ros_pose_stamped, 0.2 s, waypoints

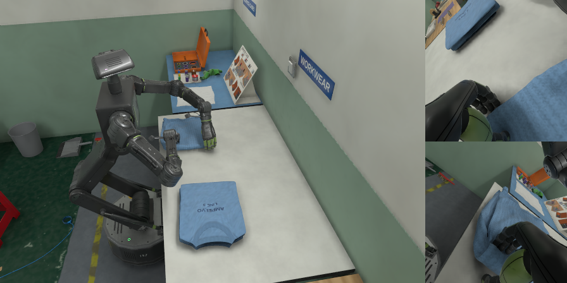R 255 -3 19, 2 13 -99, 7 99 13, 50, tips 15 14 124, 21 79 125, 4 79 125, -12 80 122, -27 82 109. L 460 -16 19, 5 14 -99, 1 99 14, 44, tips 15 -17 125, 21 -76 125, 4 -75 126, -12 -77 122, -27 -78 109. Base. Camera 289 -1471 1173, 11 78 -61, 99 -16 -2
right_pose: {position: {x: 0.2555, y: -0.0035, z: 0.0190}, orientation: {x: 0.035, y: 0.997, z: 0.064, w: 0.006}}
right_gripper: {position: 0.0504}
right_thumb: {thumb_x: 0.0152, thumb_y: 0.0139, thumb_z: 0.1242}
right_index: {index_x: 0.0210, index_y: 0.0793, index_z: 0.1255}
right_middle: {middle_x: 0.0041, middle_y: 0.0792, middle_z: 0.1254}
right_ring: {ring_x: -0.0119, ring_y: 0.0797, ring_z: 0.1218}
right_little: {little_x: -0.0274, little_y: 0.0815, little_z: 0.1092}
left_pose: {position: {x: 0.4600, y: -0.0161, z: 0.0190}, orientation: {x: 0.005, y: 0.997, z: 0.068, w: 0.024}}
left_gripper: {position: 0.0436}
left_thumb: {thumb_x: 0.0151, thumb_y: -0.0170, thumb_z: 0.1246}
left_index: {index_x: 0.0208, index_y: -0.0762, index_z: 0.1253}
left_middle: {middle_x: 0.0040, middle_y: -0.0752, middle_z: 0.1256}
left_ring: {ring_x: -0.0120, ring_y: -0.0766, ring_z: 0.1220}
left_little: {little_x: -0.0274, little_y: -0.0780, little_z: 0.1093}
base: {forward: 0.0000, left: 0.0000, turn_left: 0.000}

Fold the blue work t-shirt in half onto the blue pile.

right_pose: {position: {x: 0.2550, y: -0.0015, z: 0.0154}, orientation: {x: 0.036, y: 0.998, z: 0.057, w: 0.005}}
right_gripper: {position: 0.0359}
right_thumb: {thumb_x: 0.0153, thumb_y: 0.0217, thumb_z: 0.1243}
right_index: {index_x: 0.0210, index_y: 0.0728, index_z: 0.1255}
right_middle: {middle_x: 0.0040, middle_y: 0.0725, middle_z: 0.1254}
right_ring: {ring_x: -0.0130, ring_y: 0.0725, ring_z: 0.1213}
right_little: {little_x: -0.0275, little_y: 0.0728, little_z: 0.1092}
left_pose: {position: {x: 0.4604, y: -0.0115, z: 0.0175}, orientation: {x: 0.005, y: 0.997, z: 0.069, w: 0.023}}
left_gripper: {position: 0.0276}
left_thumb: {thumb_x: 0.0152, thumb_y: -0.0234, thumb_z: 0.1247}
left_index: {index_x: 0.0208, index_y: -0.0673, index_z: 0.1253}
left_middle: {middle_x: 0.0040, middle_y: -0.0647, middle_z: 0.1256}
left_ring: {ring_x: -0.0120, ring_y: -0.0666, ring_z: 0.1220}
left_little: {little_x: -0.0274, little_y: -0.0708, little_z: 0.1093}
